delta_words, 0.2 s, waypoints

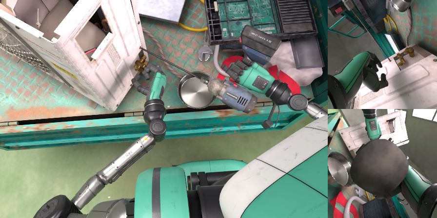R 188 809 370, -39 60 70, -78 -62 9, 42, tips 16 5 125, 16 81 126, 6 43 77, -9 38 74, -21 36 73. L -115 774 360, -70 14 70, -71 -1 -71, 10, tips 17 -29 106, 18 -65 107, 6 -43 74, -10 -40 66, -22 -39 60. Camera 1632, -5 96 28, 100 5 0

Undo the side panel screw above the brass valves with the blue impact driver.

R left 2 down 3 near 1 tipnear 1 tipright 1 close 32t501523499i502481497m500500496r499503492l499503487 L left 1 tipaway 0t500500500i499500501m500500500r500500500l501500500
